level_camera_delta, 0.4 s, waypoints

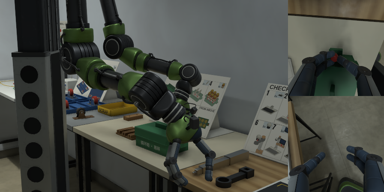R 118 356 818, 20 86 -48, -92 0 -38, 53, tips 0 -36 146, 12 35 147, -12 34 147. L 142 425 1375, 9 99 7, -79 12 -60, 4, tips 0 10 143, 12 -11 145, -12 -10 146. Base. Camera 507, 0 19 98, 100 0 0

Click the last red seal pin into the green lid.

R500500500500500500501t500500500i500501500m500501500 L500512500500500500496t500479490i500525486m500523488 B500500500
